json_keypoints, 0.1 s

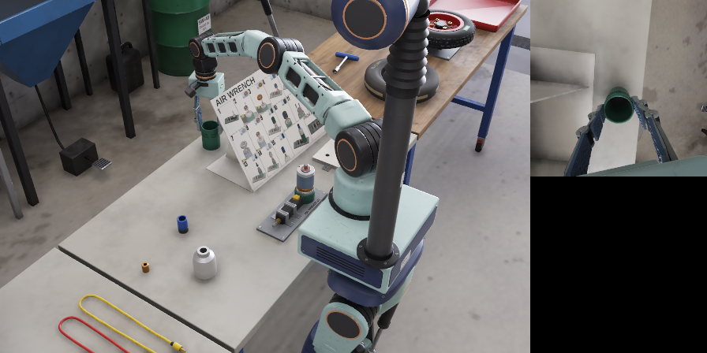R 677 -242 899, 0 0 -100, 95 30 0, 57. Base. Camera -408 1020 2029, 44 -64 -63, -83 -56 -1
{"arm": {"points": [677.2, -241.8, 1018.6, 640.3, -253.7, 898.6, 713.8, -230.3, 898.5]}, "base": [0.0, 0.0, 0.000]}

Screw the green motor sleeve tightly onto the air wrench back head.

{"arm": {"points": [677.0, -241.7, 1021.1, 644.9, -252.2, 901.1, 709.3, -231.8, 901.1]}}
